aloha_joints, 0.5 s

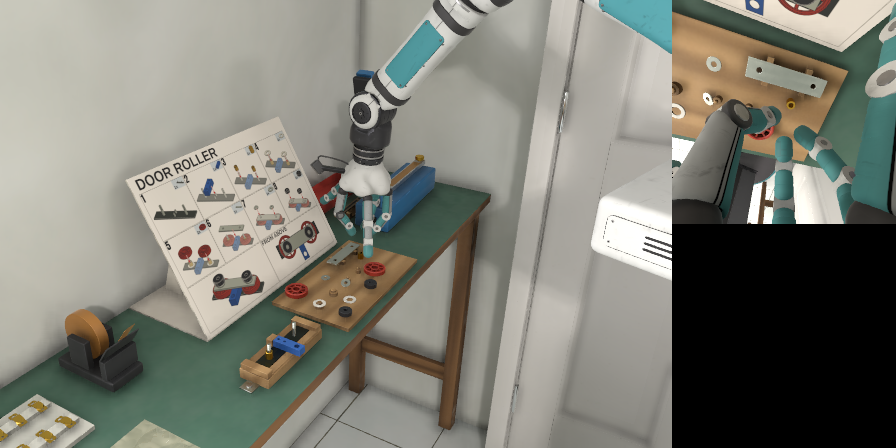R joints -11 56 85 0 35 121, 670 122 77, 7 1 -100, -34 -94 -4, 20, tips 0 -18 147, 111 -36 131, 11 14 147, -10 14 147, -111 -36 131. Torso joints 770. Camera -153 959 665, 65 -61 -44, -68 -73 1
[-0.195, 0.969, 1.481, 0.001, 0.612, 2.116, 0.13, 0.000, -0.018, 0.147, 0.111, -0.036, 0.131, 0.011, 0.014, 0.147, -0.010, 0.014, 0.147, -0.111, -0.036, 0.131, 0.770]

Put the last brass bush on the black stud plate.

[-0.178, 1.054, 1.366, 0.003, 0.723, 2.268, 0.13, 0.000, -0.018, 0.147, 0.113, -0.037, 0.129, 0.011, 0.014, 0.147, -0.011, 0.015, 0.147, -0.113, -0.037, 0.129, 0.770]
